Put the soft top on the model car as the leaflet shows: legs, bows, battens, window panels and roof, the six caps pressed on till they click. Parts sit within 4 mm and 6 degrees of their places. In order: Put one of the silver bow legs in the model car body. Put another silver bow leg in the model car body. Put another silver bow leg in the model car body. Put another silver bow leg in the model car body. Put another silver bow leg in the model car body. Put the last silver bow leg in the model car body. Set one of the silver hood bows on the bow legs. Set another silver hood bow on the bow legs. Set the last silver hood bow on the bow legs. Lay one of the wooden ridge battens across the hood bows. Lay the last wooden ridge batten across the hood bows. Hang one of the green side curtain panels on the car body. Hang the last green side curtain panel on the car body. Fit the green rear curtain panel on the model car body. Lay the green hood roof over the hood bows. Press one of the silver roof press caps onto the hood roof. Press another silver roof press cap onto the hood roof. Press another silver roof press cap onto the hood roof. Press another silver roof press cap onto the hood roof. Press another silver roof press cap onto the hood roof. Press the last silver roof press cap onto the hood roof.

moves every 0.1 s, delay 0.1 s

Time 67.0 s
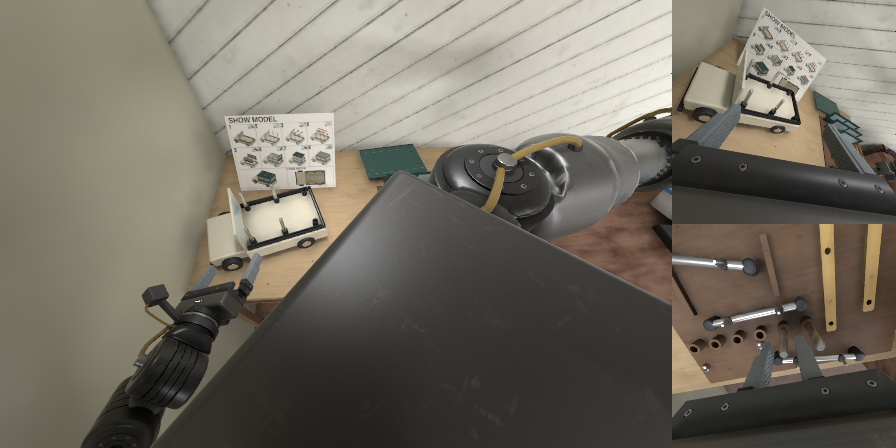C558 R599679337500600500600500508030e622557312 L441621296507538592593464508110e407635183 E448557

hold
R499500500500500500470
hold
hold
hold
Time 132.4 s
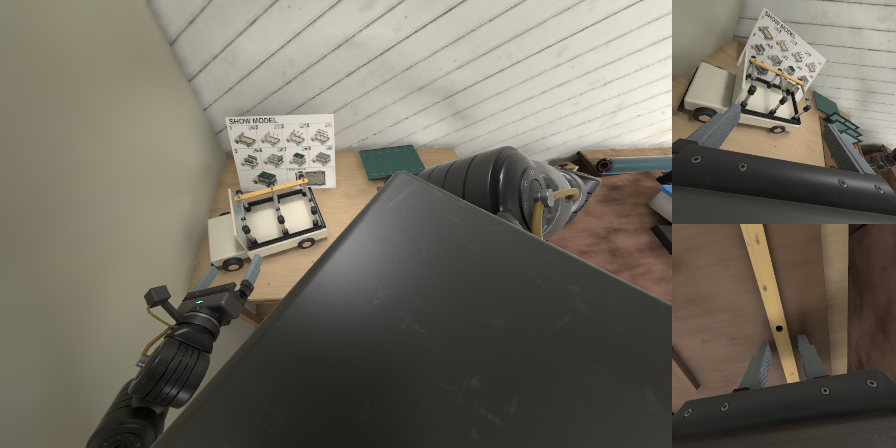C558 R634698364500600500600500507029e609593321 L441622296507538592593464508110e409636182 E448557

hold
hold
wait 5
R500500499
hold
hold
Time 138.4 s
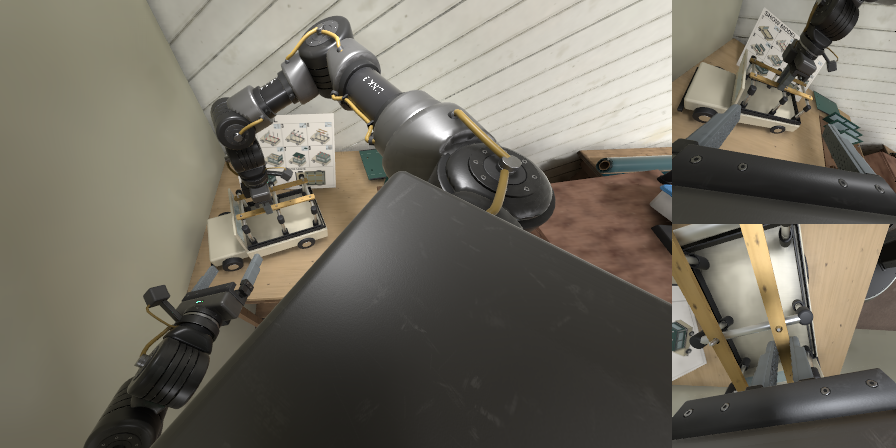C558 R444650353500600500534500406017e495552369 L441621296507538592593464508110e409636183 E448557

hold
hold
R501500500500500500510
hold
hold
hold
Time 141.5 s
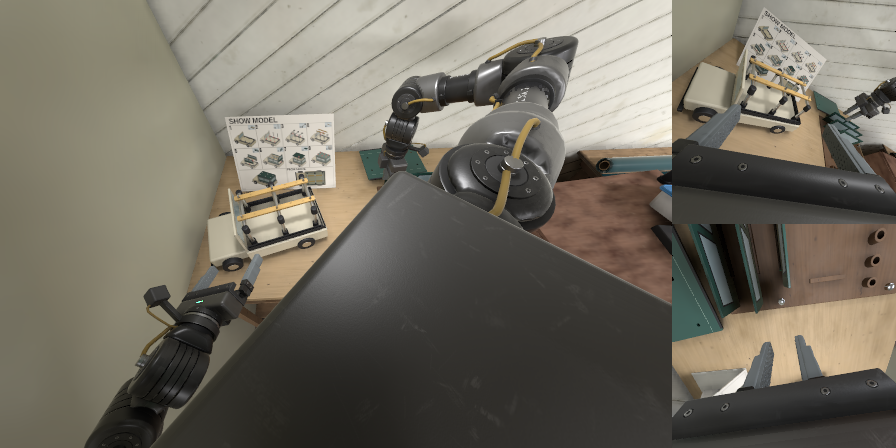C558 R545655386500600500516500401030e588555359 L441622296507538592593464508110e409636183 E448557

R553510518500503500500e519504483
R555510519501503500500e518505484
R553509518501503500500
R553509517500503499500
R551510517501503499500
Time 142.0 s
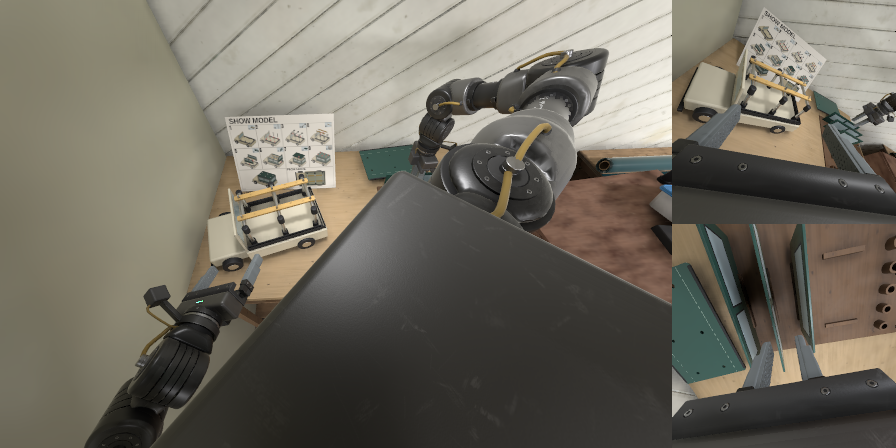C558 R572660395500600500511500401030e597557351 L441622296507538592593464508110e409636183 E448557

R548511516501502500500
R537511512501502500500e494495506
R524509508 Le499499500
R511506504
hold
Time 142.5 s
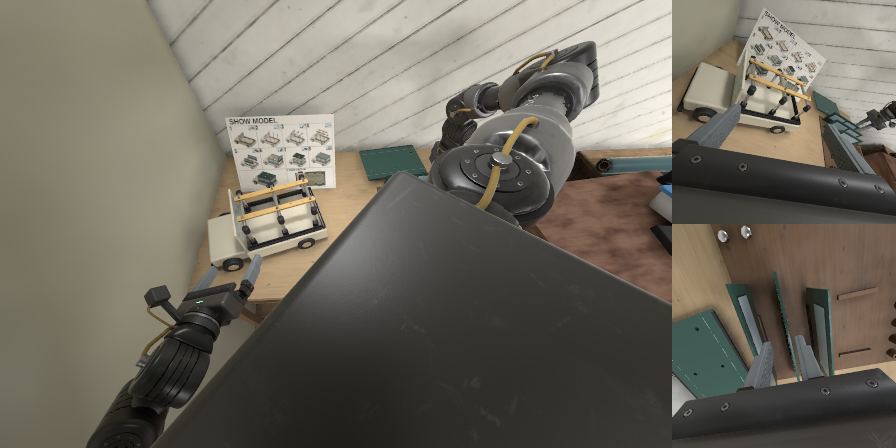C558 R591665401500600500508500400030e596556353 L441622296507538592593464508110e409636182 E448557

hold
hold
hold
R500497498
R500496498
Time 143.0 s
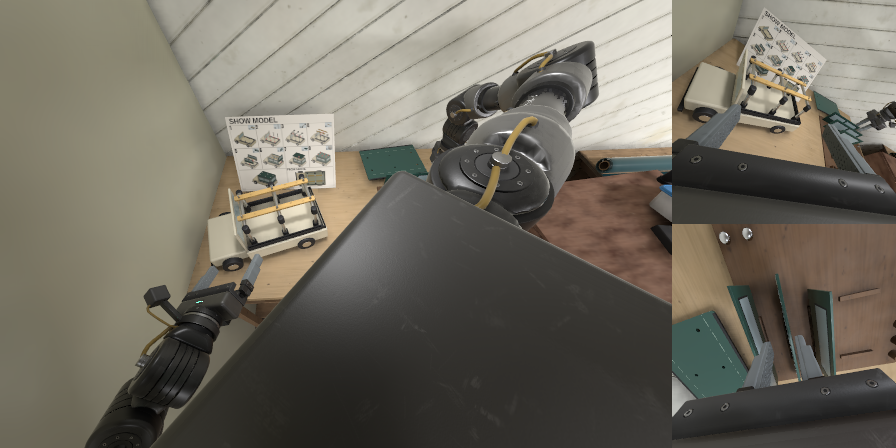C558 R591665401500600501508501400030e596556353 L441622296507538592593464508110e408636183 E448557

R500498498500501500500
R500502499
R500503499
hold
hold
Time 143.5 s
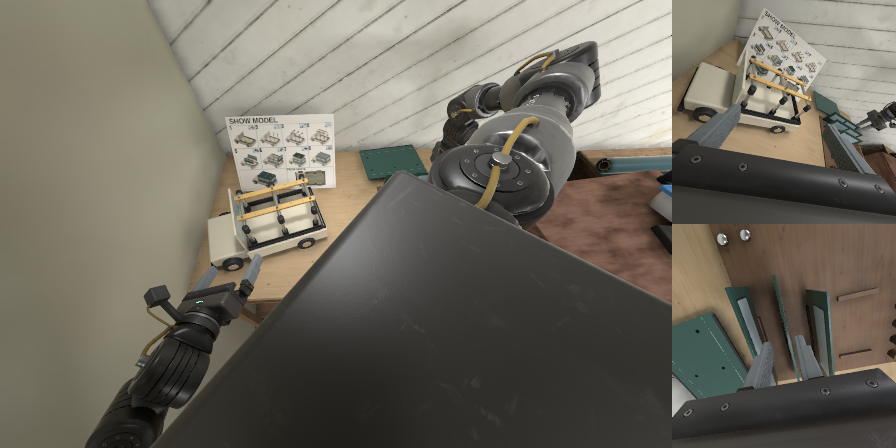C558 R591665401500600501507501400030e596556352 L441622296507538592593464508110e408636183 E448557

R500500500
hold
R500503500
R499508500e492497507
R499514500499500500500e487500511 Le500500500
R499519500e485503512
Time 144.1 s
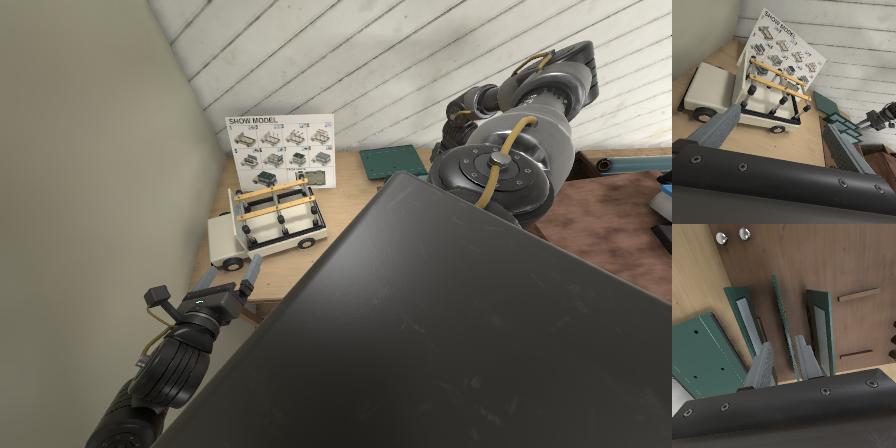C558 R591667401500600501507501400030e595556354 L441622296507538592593464508110e409636182 E448557

R500519499
R499513500
R500507499
R500503499
hold
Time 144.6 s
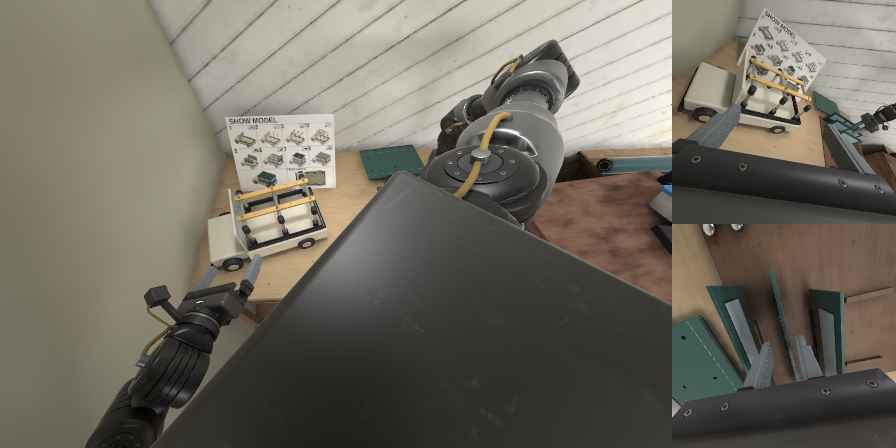C558 R591675401500600499507499400030e589558358 L441622296507538592593464508110e409636182 E448557

hold
R500499500500500500470
hold
hold
R500500500
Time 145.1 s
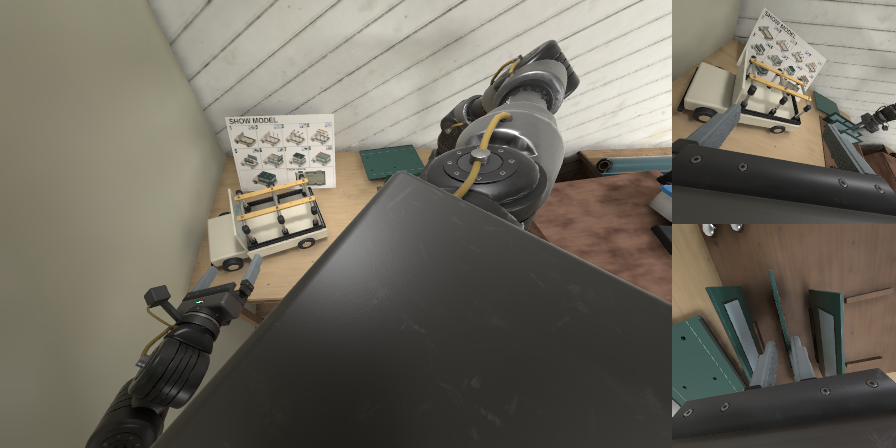C558 R591675401500600500507500400012e589558358 L441622296507538592593464508110e409636182 E448557

hold
hold
hold
hold
R500486500
R499472500
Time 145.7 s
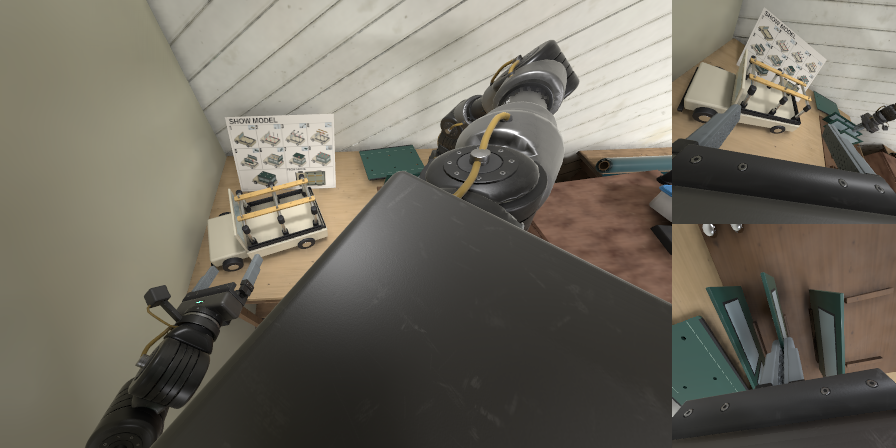C558 R591675401500600500507500400003e589558358 L441622296507538592593464508110e409636182 E448557

R495458500
R489453501500499500500
R475456505500498500500
R461465509500498500500
R450474511500498500500
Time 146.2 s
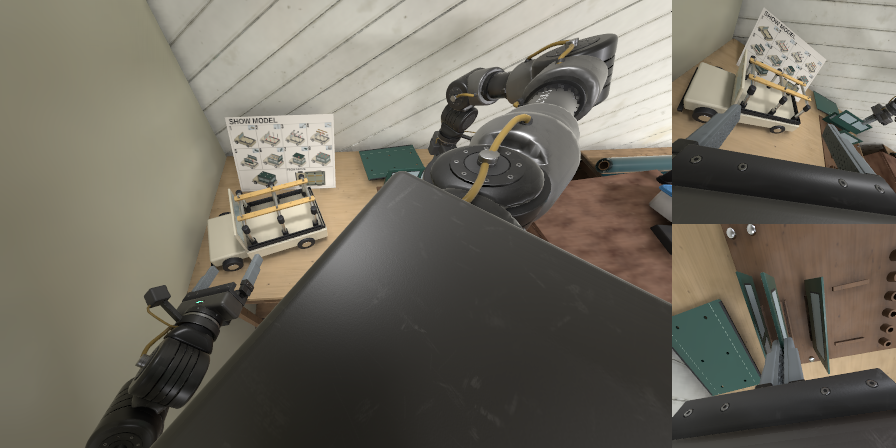C558 R584654402500600501509500400003e597552352 L441622296507537592593464508110e408636183 E448557

R445477512500497500500
R443478510500497500500
R444478508500497500500
R443479506500497501500
R443481505500497501500
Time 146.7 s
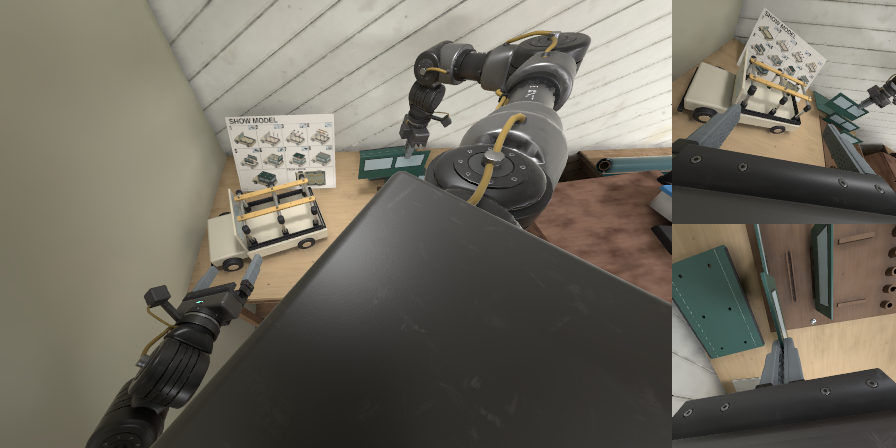C558 R557642407501600501514501401003e589553358 L441622296507538592593464508110e409636182 E448557

R443482504500497500500
R442481502500496500500
R443482500500496500500e466496518
R442481498500497500500e463489517
R442480497501497500500e461483515
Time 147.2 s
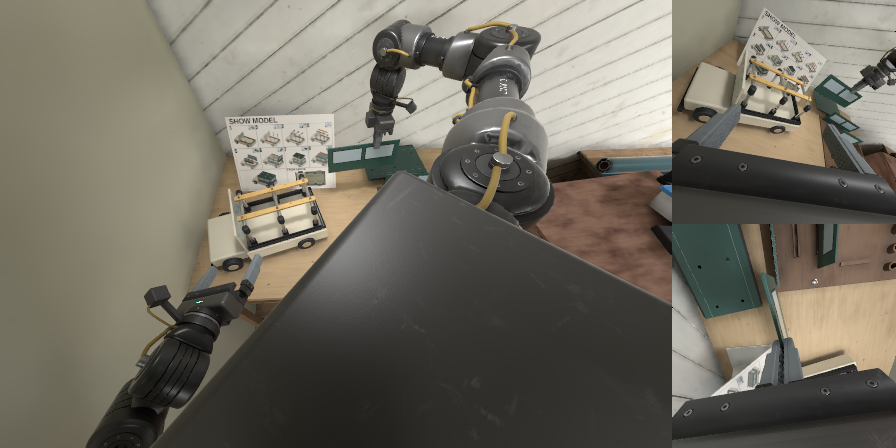C558 R528633408500600501520501402003e574554367 L441622296507538592593464508110e409636182 E448557

R443481496501497500500e461483514
R442483494500497501500e458480511
R442486492500497501500e455477510 Le500500500
R442487491500497500500e451475507
R442488489500497500500e450474504
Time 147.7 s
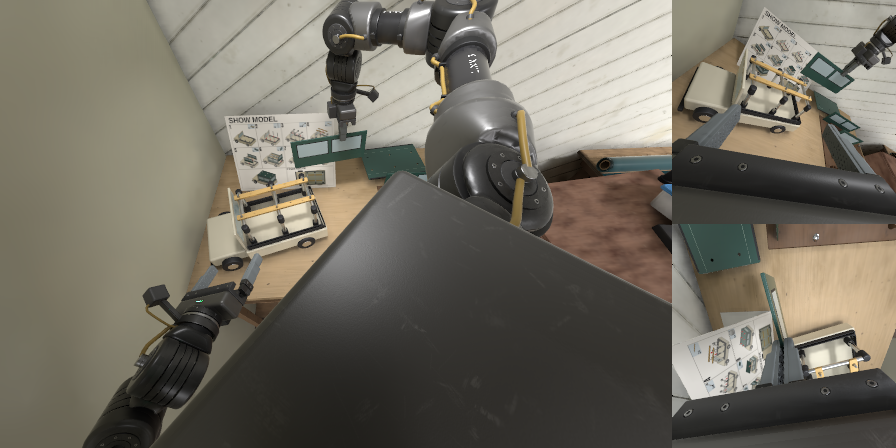C558 R499624406500600502525502403003e552544374 L442621295507538592593464508110e408636183 E448557

R443489487500496500500e451480501
R443489485501496501500e453486499
R443489484501497501500e452489497
R445490483501497501500e451487494
R445490481500497501500e450487491
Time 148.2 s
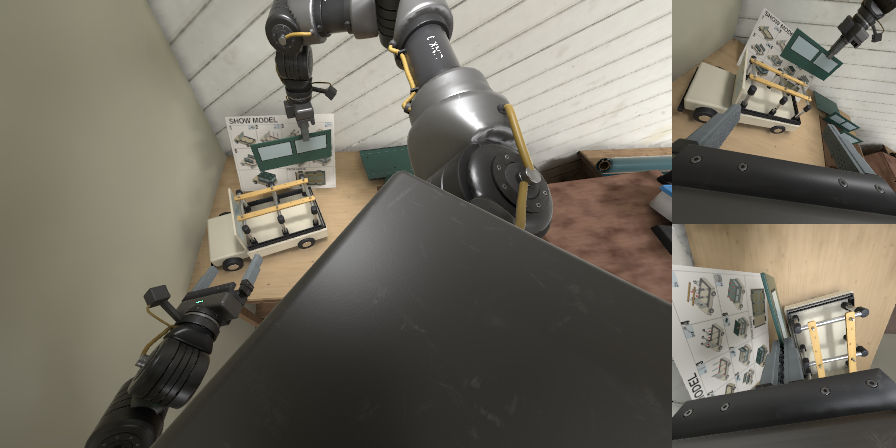C558 R470619399500600503530503405003e527534375 L442622296507538592593464508110e409636183 E448557

R447492481500497500500e453492489
R457501483500497500500e461499490
R470513488
R484531494
R494546498
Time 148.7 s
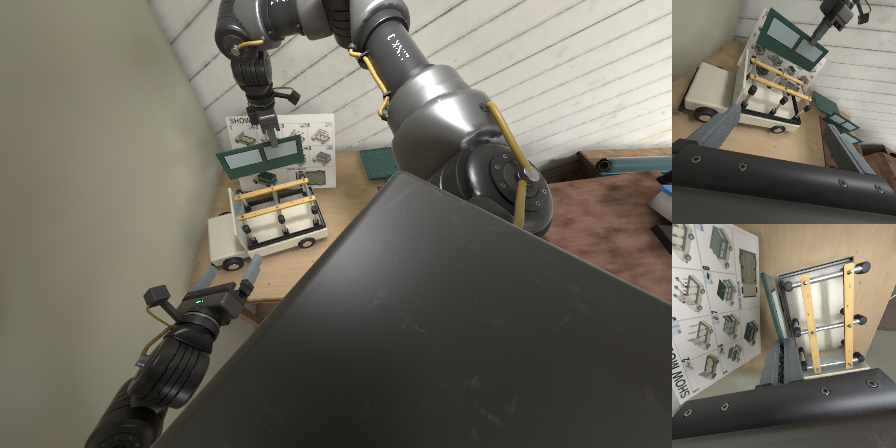C558 R449620391500600503534503406003e506532371 L442622296507538592593464508110e409636183 E448557

R500555500
R501554500
R501543500501499501500
R500529499
R500514499
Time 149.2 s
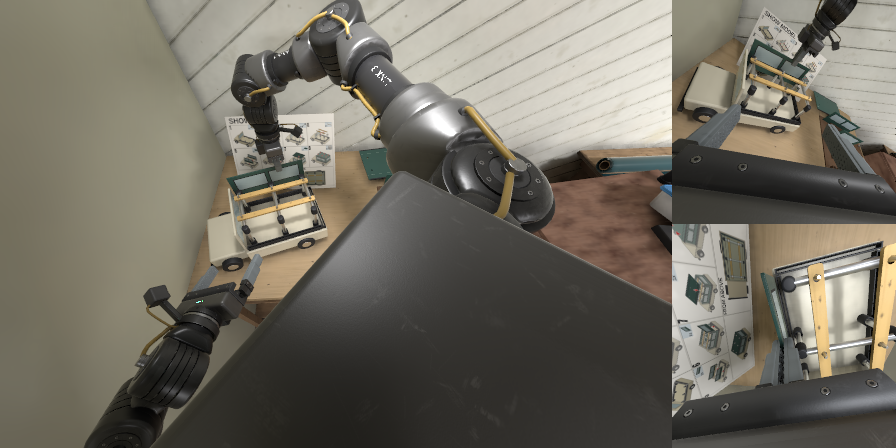C558 R448645391499600503535504406003e501547371 L442622295507538592593464508110e409635182 E448557

hold
hold
hold
hold
R501504497499501500500
R503509495
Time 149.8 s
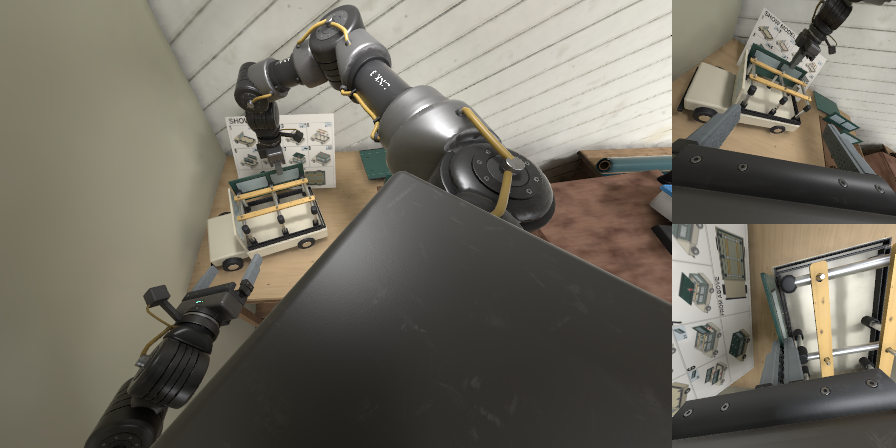C558 R448647391499600504535504406003e500550371 L441622296507538592593464508110e408636183 E448557

R503513496
R502514499500501501500
R500513500
R500512500
R500508500
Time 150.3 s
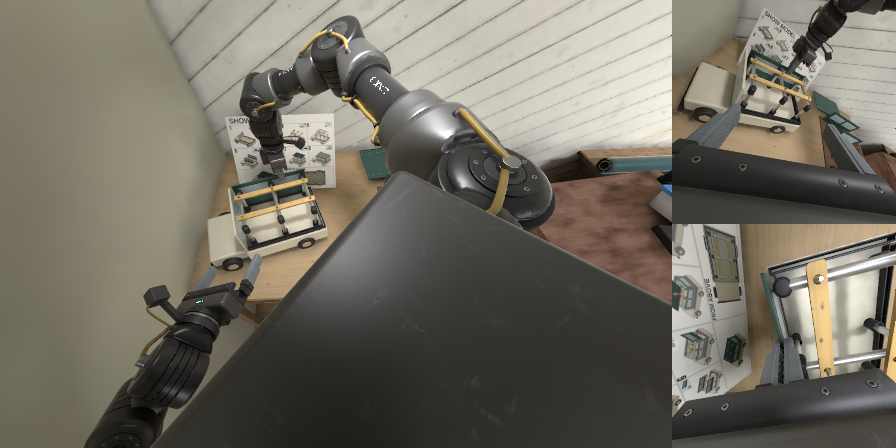C558 R449653390498600503533503406003e501554371 L441622296507538592593464508110e408636183 E448557

hold
hold
R500500499500500500500
hold
R500501500500500500511
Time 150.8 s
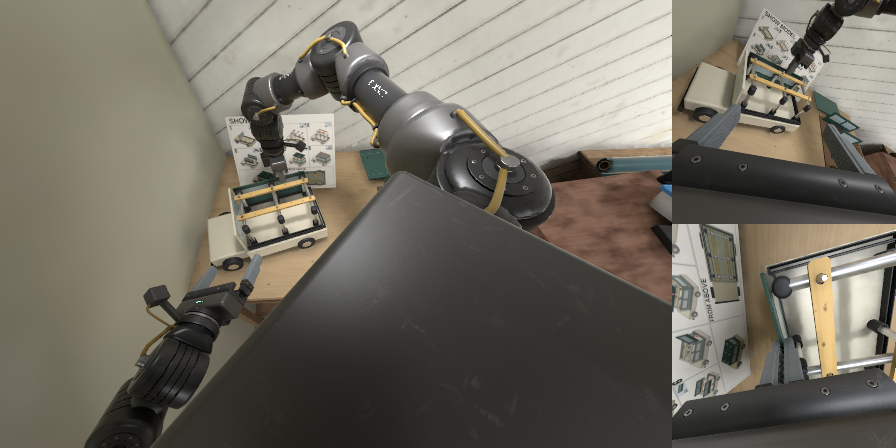C558 R449655390498600503533504406003e500555371 L441622296507538592593464508110e408636183 E448557

hold
hold
hold
R500492500
R500479500
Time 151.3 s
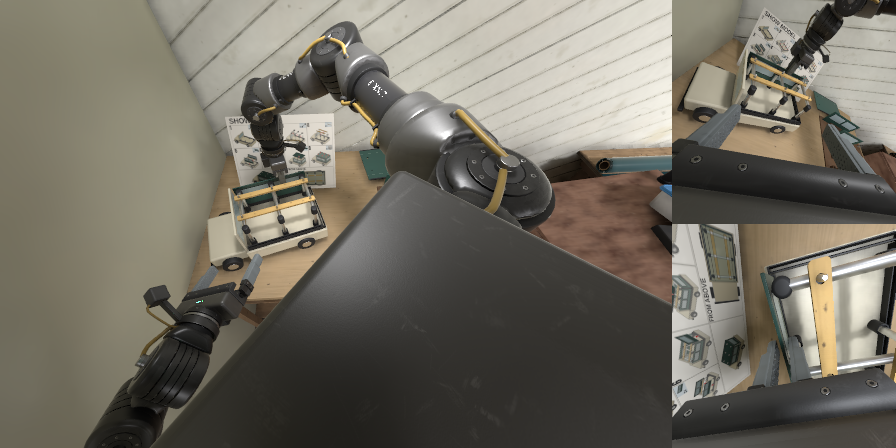C558 R449655390498600503533504406014e500555371 L442622296507538592593464508110e408636183 E448557

R502466500
R506459500
R516465502500501500500
R528480505
R542495509499502499516e536492508
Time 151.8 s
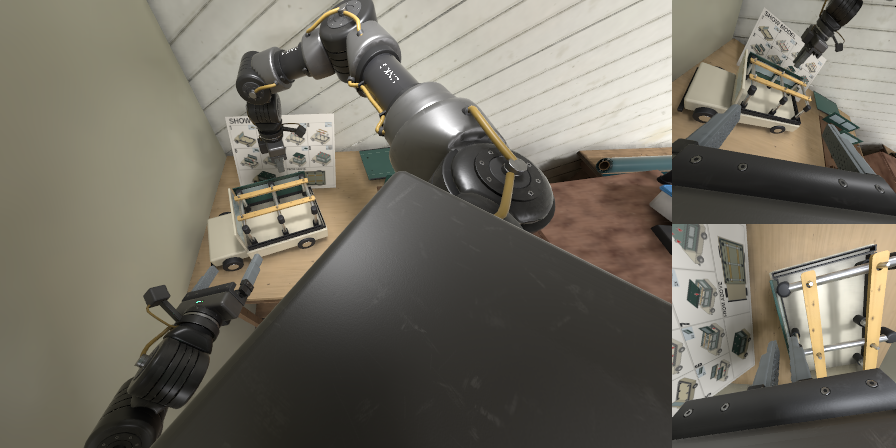C558 R451640390498600504533504406014e507546373 L442622296507537592593464508110e409636183 E448557

R551505511499503499500
R556509511499504500500
R558510510499503500500
R558510510500503500500
R558511510500503499500
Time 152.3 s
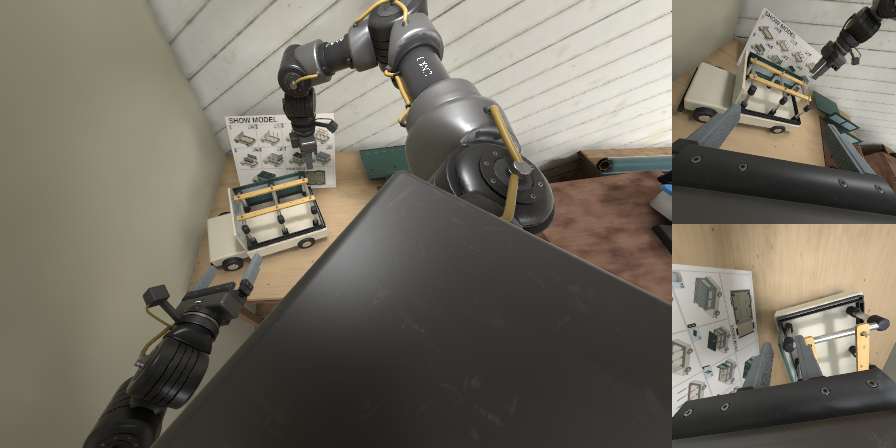C558 R476641395499600502528503404030e529545376 L441621296507538592593464508110e408635183 E448557

R557511510500503499500
R556511510499503499500
R558511510499503500500
R557511511500503500500
R558511511500503500500
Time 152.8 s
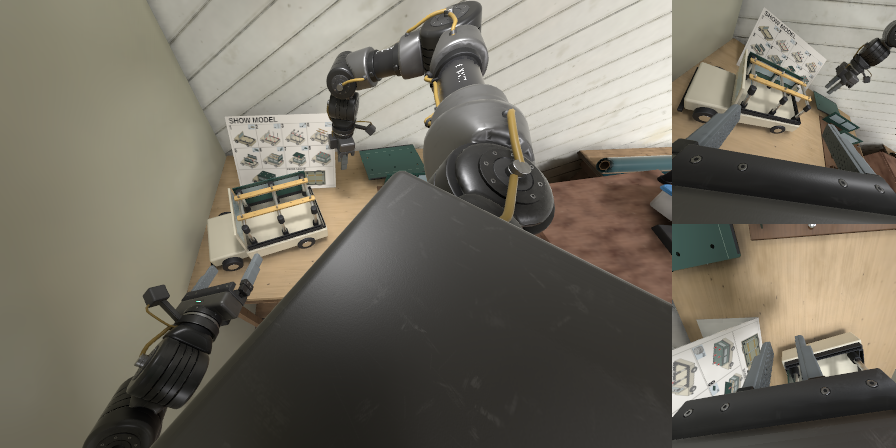C558 R505647400499600502523502403030e554549374 L441621296507538592593464508110e408635183 E448557

R557510511500503500500
R557510510500503500500
R557510510500503499500
R557511511500504499500
R557511511500504500500
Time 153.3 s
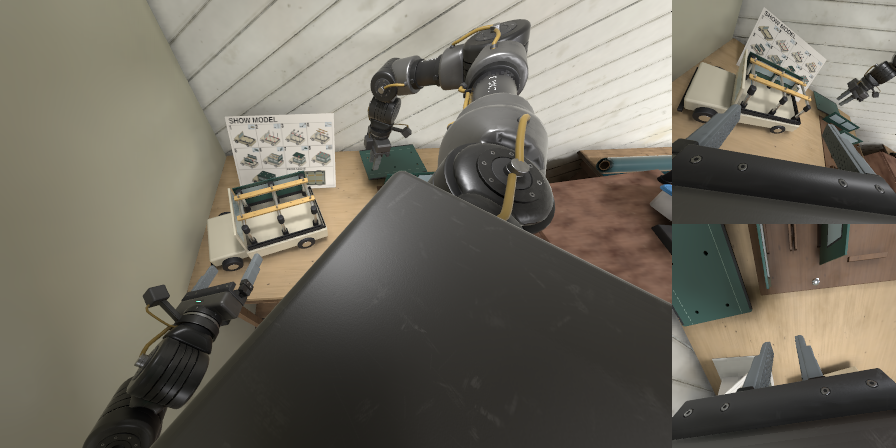C558 R534652405500600501518502402030e573553368 L441621296507538592593464508110e408635183 E448557

R558511511500503500500
R557510511500503499500
R557510510500503499500
R557510510500503500500
R556510510500503500500
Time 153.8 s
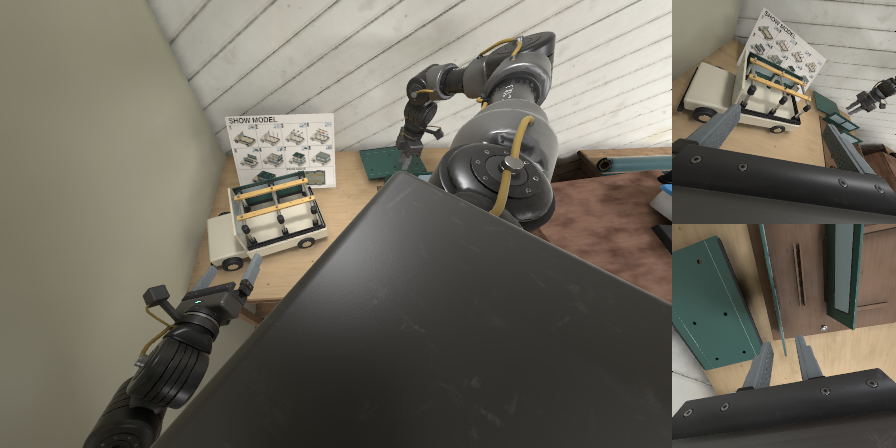C558 R563658411500600501512501401030e583556362 L441621296507538592593464508110e408635183 E448557

R554511511500503500500
R546511509500503499500
R532511507
R518508504
R507504501
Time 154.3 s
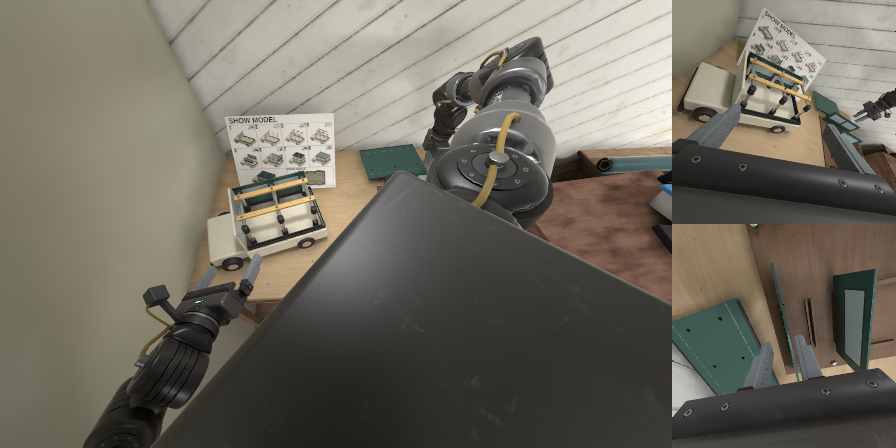C558 R588664416500600500508500400030e582558363 L441621296507538592593464508110e408635183 E448557

hold
hold
hold
R500498499
R500496499
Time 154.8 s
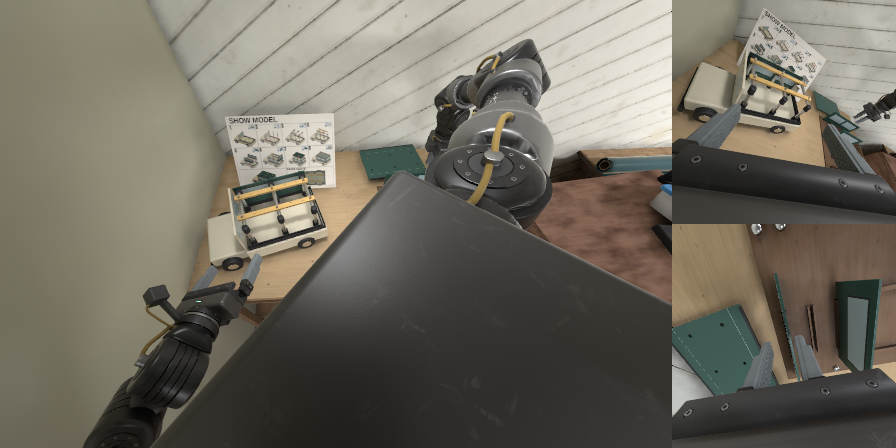C558 R590665416501600500508500400030e581559363 L441621296507538592593464508110e408635183 E448557

R500498499
R500502499
R500503499
hold
hold
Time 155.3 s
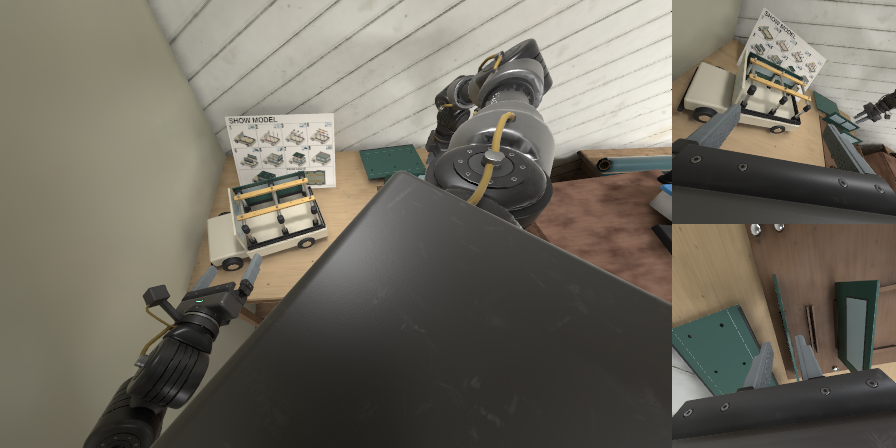C558 R590665416501600500508500400030e582559363 L441621296507538592593464508110e408635183 E448557

hold
R499506499500501501500
R499512499
R499518499
R500519500e493515503
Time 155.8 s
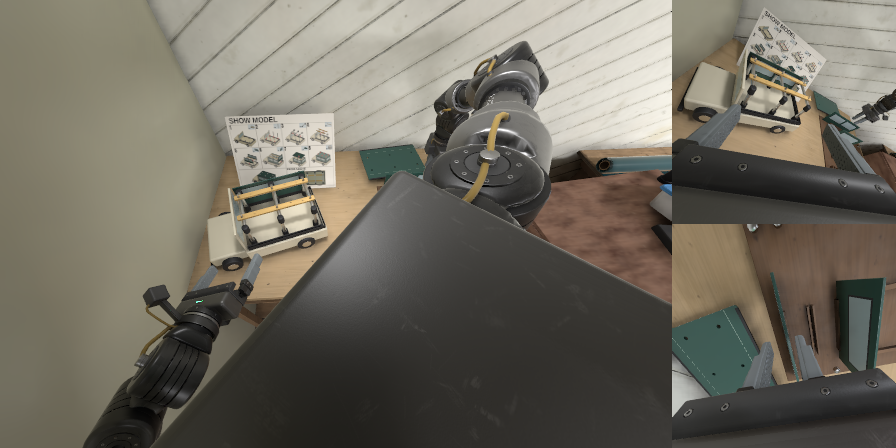C558 R590668416500600500507500400030e581560363 L441621296507538592593464508110e408635183 E448557

R500516500
R501511499
R499505500
hold
hold
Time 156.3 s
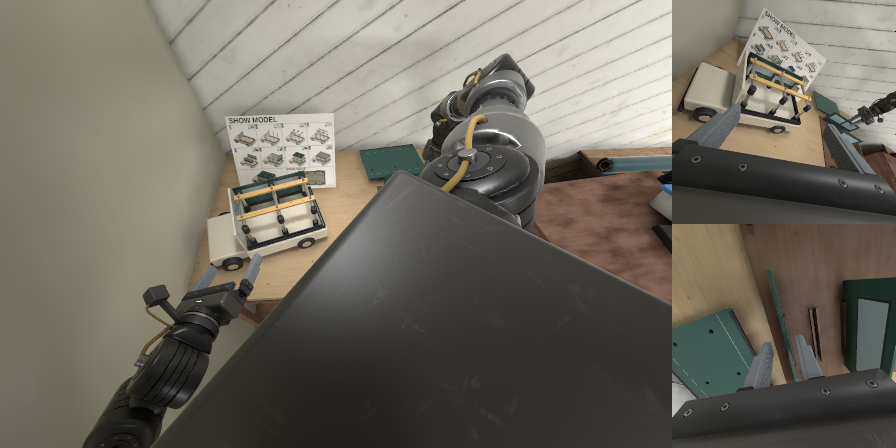C558 R590674415500600500507500400030e578565364 L441621296507538592593464508110e408635183 E448557

R499499500500500500470
hold
hold
hold
hold
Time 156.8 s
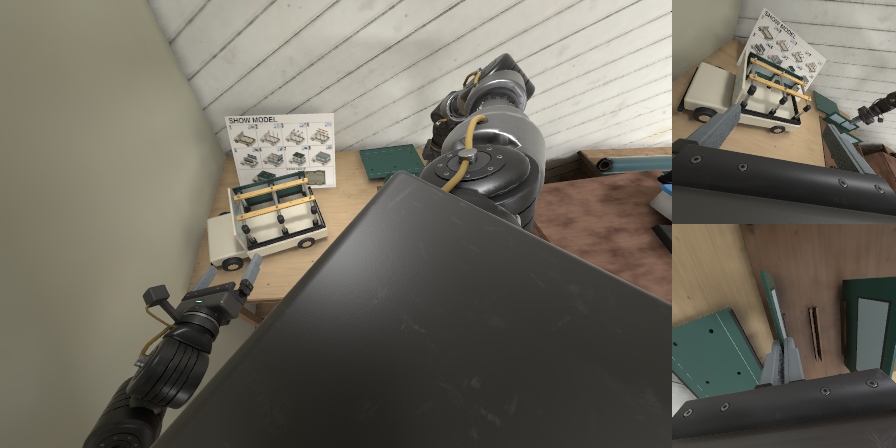C558 R590674415500600500507500400004e578565364 L441621296507538592593464508110e408635183 E448557

hold
R500487500
R499473500
R495463498
R488463496
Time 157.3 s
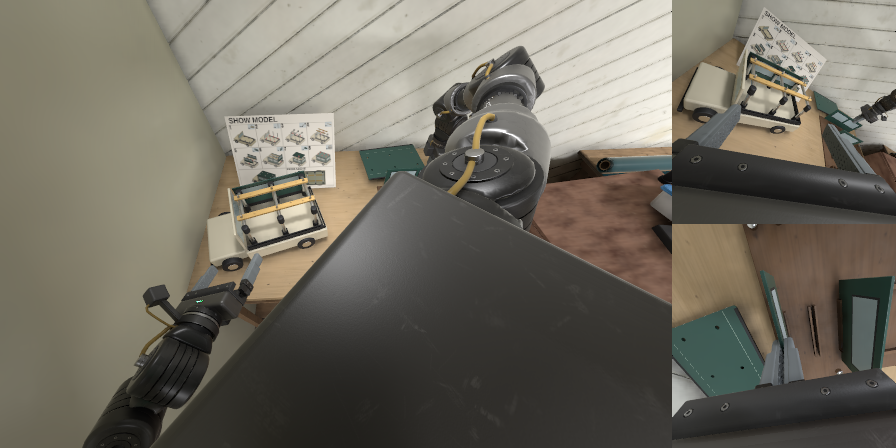C558 R589667415500600500507500400003e580562363 L441621295507538592593464508110e408635183 E448557

R476473494499499500500
R462485492499498500500
R450496489499497500500
R445498486499497500500
R445495484499497501500
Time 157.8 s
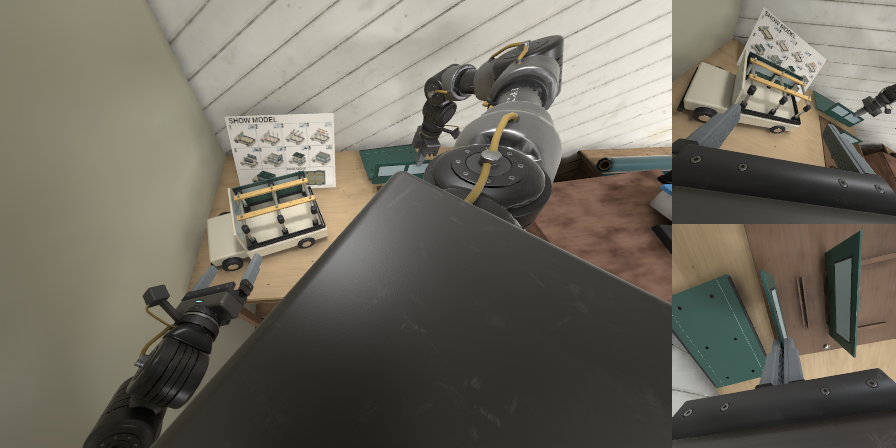C558 R572658411500600500510500400003e586556360 L441621296507538592593464508110e408635183 E448557

R447488483500497501500
R450479483500497501500
R453470483499497500500
R456465483499497500500
R457464482499497500500
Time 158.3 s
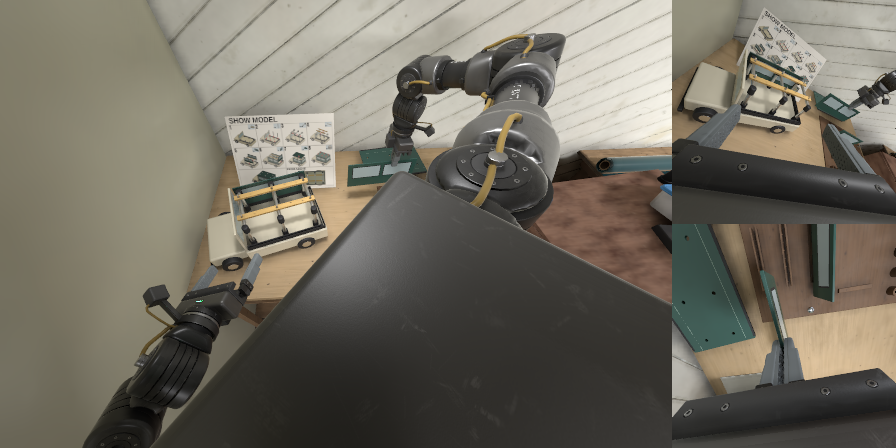C558 R547648403500600500515500401003e584555362 L441621296507538592593464508110e408635183 E448557

R458465481499497500500
R459466481
R467472484499498500500e486490508 Le501500500
R474479487e487486506
R479482489499499500500e488483506 Le500500500
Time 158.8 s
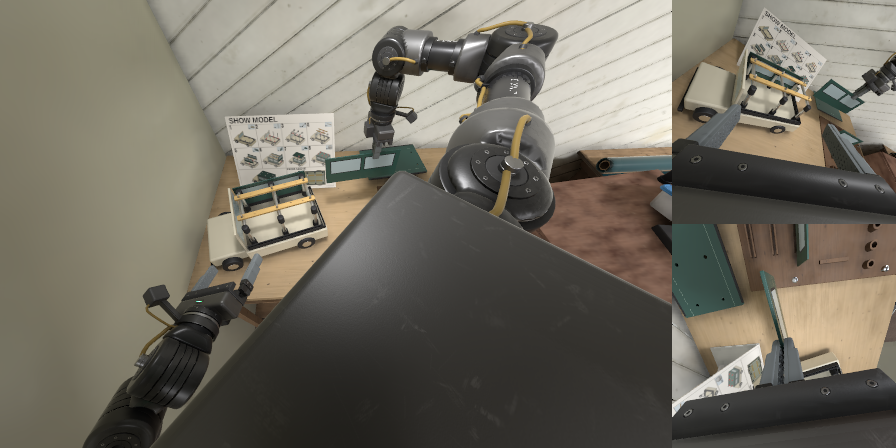C558 R528632395500600499519499402003e579552365 L442621296507538592593464508110e408635183 E448557

R480484488499499500500e488483505
R472485483499498500500
R460485476499497500500
R453488471499497500500
R451489469499497500500e463484512
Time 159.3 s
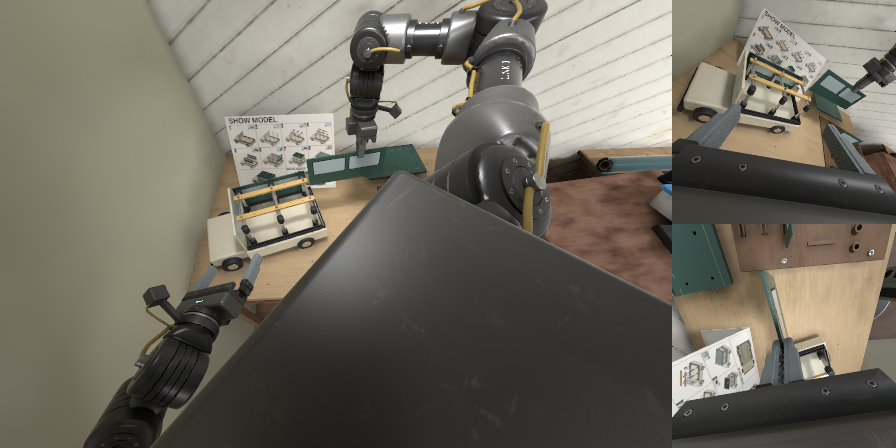C558 R513625386501600498522498403003e569544369 L441621296507538592593464508110e408635183 E448557

R453489467499496500500e461478510
R454487466499496501500e458475507
R455490465499497501500e455478505
R456495463499497500500
R455498461499497500500
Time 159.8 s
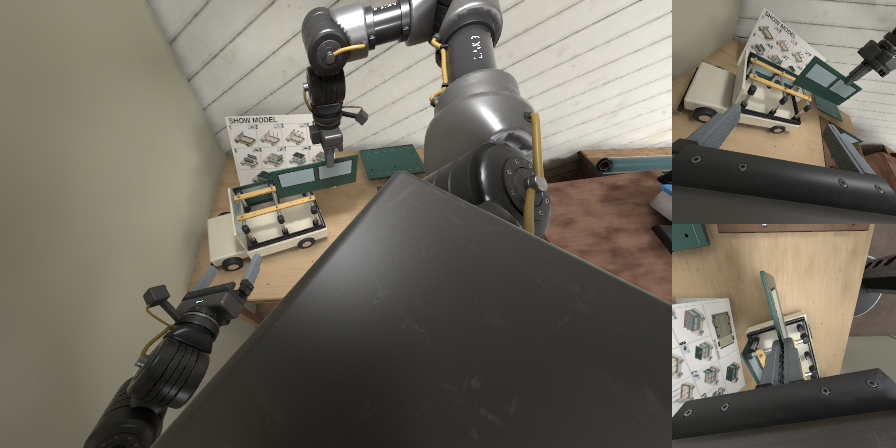C558 R490620369501600498528498404003e549534374 L441621296507538592593464508110e408635183 E448557

R456499461499497501500
R459496461499497501500
R463494461500496500500e451488494
R470499467500497500500e458493494
R478508476e469501496
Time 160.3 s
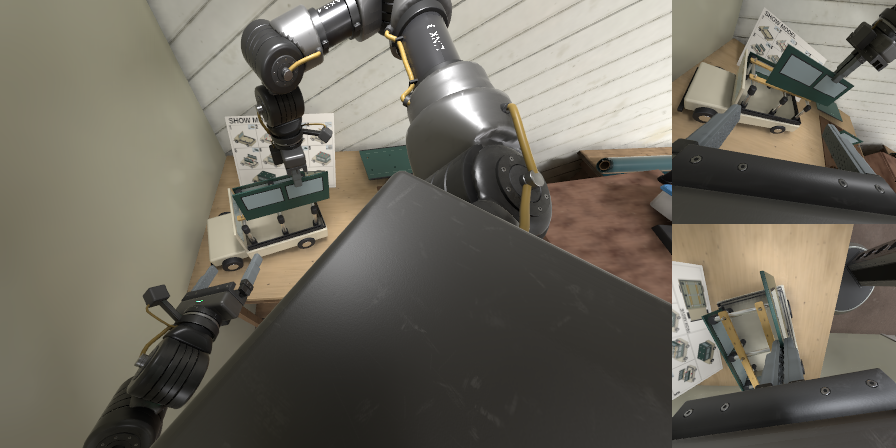C558 R469618350502600498533497406003e523529373 L441621296507538592593464508110e408635183 E448557

R488525487499499501500e479515499
R495542494
R500552499
R501553501
R501543501
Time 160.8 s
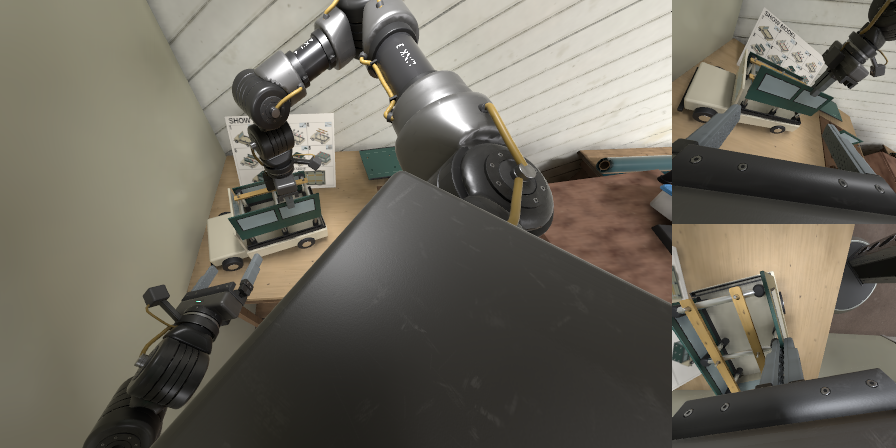C558 R465636344501600497534496406003e511537373 L441621296507538592593464508110e408635183 E448557

R500530500
R500515499
R501506499
hold
hold
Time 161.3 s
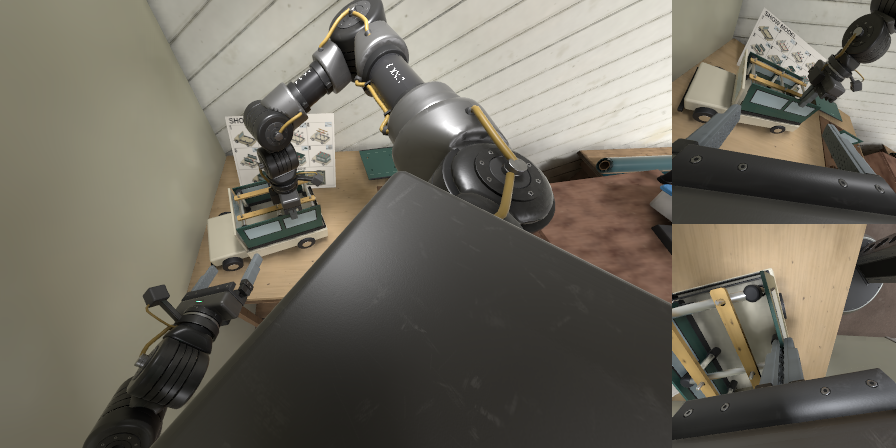C558 R465647345501600497535497406003e509547374 L441621296507538592593464508110e408635183 E448557

hold
R497503504
R495507508
R496511507499500500500
R499514503
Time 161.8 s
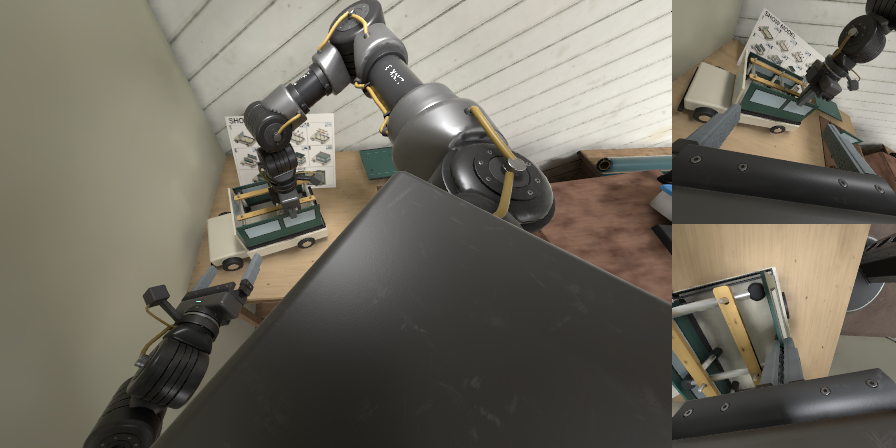C558 R464649347501600497534497406003e509548374 L441621296507538592593464508110e408635183 E448557

R500515500
R501513500
R501508500
hold
hold
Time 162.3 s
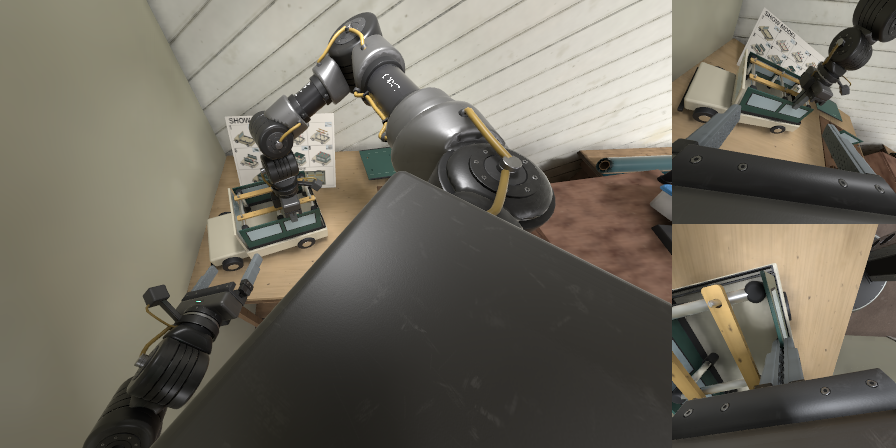C558 R463655347501600496534496406003e509553374 L441621296507538592593464508110e408635183 E448557

R501501500500500500511
hold
hold
hold
R500497500
R499486500
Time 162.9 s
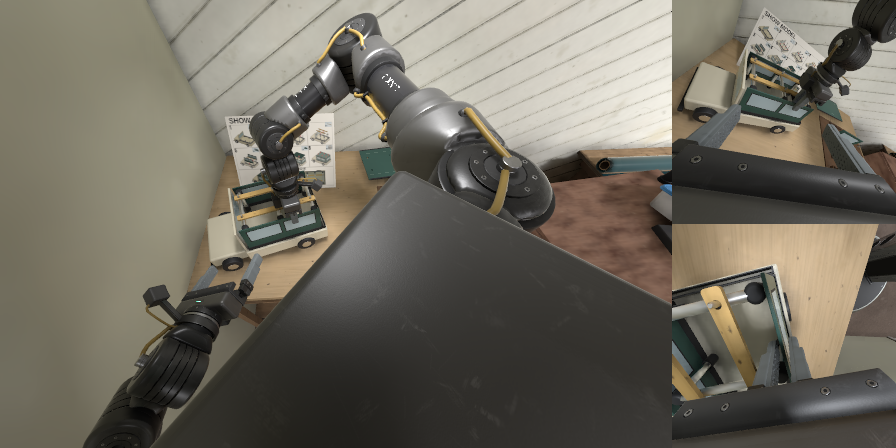C558 R464655347501600496534496406014e509553373 L441621296507538592593464508110e408635183 E448557

R499473500
R502461500
R506457501
R516467504500501500500
R526482508500502499516
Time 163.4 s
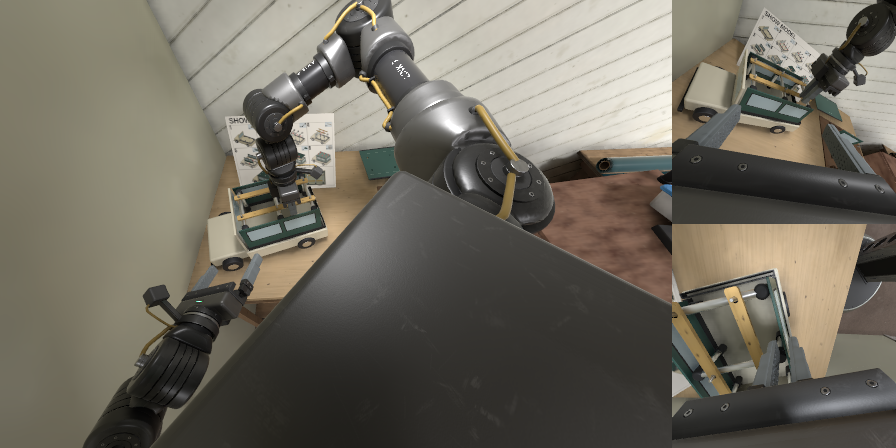C558 R465641347500600496534496406014e513544374 L442621296507538592593464508110e408635183 E448557

R541498513501503499500e539496505
R550507516501503500500
R554511517500503500500
R556513517500503500500
R555513517500504500500
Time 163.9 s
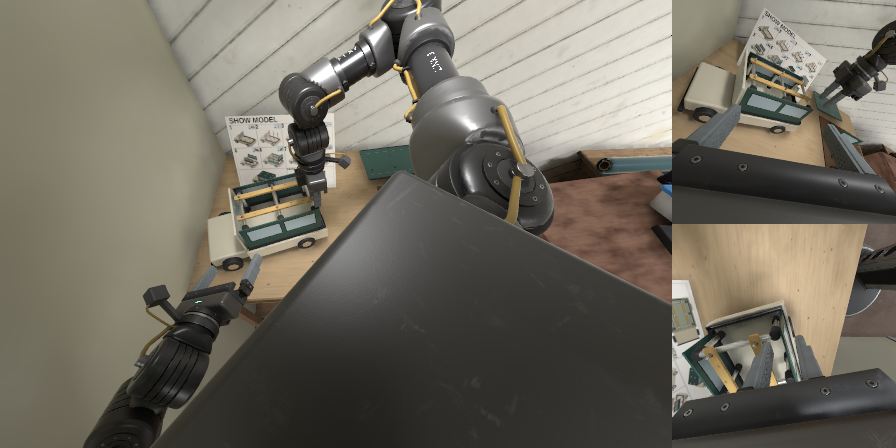C558 R485639354500600497530497405030e535543376 L442621296507538592593464508110e408635183 E448557

R555513517501504500500
R555513517501504500500
R554513516501503499500
R554513517501503499500
R555513517501503500500
